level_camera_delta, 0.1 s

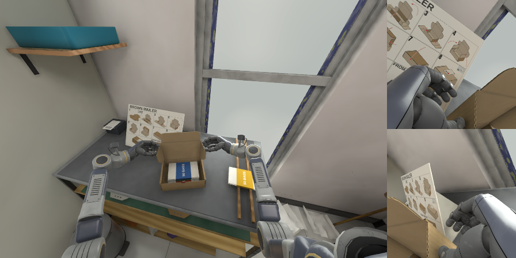R 67 507 493, -95 31 -8, -9 -1 100, 32, tips 15 24 124, 21 71 125, 4 71 125, -12 71 121, -28 73 109. L -196 508 469, 95 31 8, 8 1 -100, 34, tips 15 -23 124, 21 -72 125, 4 -71 125, -13 -71 121, -27 -74 109. Base. Camera 1510, 0 62 79, 100 0 0

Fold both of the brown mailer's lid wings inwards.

R464500496500500500501t500499500i500500500m500500500r500500500l500500500 L536500502500500500501t501500500i500499500m499500500r501500500l500500500 B500500500
